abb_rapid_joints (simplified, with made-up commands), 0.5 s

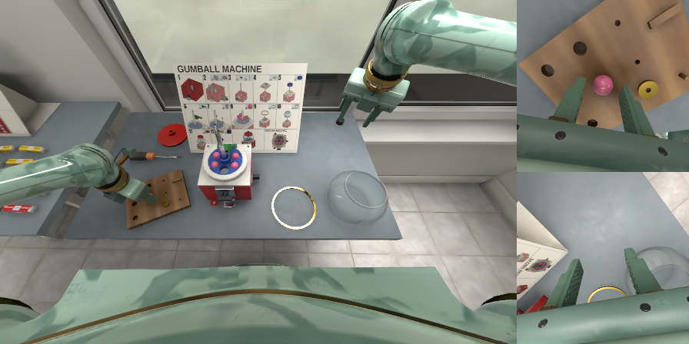R joints 106 51 -95 109 115 -107 -59, 518 -264 228, 18 -11 -98, -50 -87 1, 54. L joints 60 78 -80 122 87 -79 -132, 369 358 41, 6 -2 -100, -38 -93 0, 44. Torso joints 278. Base. Head 0 60. Camera 158 0 556, 50 0 -86, -1 -100 0
T_ROB_R: MoveAbsJ [106.0,51.3,-95.0,108.6,115.4,-107.0,-58.6], v10, fine, tool0;
T_ROB_R: g_MoveTo 53.9;
T_ROB_L: MoveAbsJ [59.6,77.8,-80.0,121.7,87.1,-78.6,-131.9], v10, fine, tool0;
T_ROB_L: g_MoveTo 43.7;
Set_torso [278.0];
Set_base [0.0,0.0,0.0];
Set_head [-0.4,59.7];

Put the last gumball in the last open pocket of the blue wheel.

T_ROB_L: MoveAbsJ [59.2,77.2,-80.2,121.2,86.3,-78.8,-131.5], v10, fine, tool0;
T_ROB_L: g_MoveTo 20.7;
Set_base [0.2,-0.2,0.0];
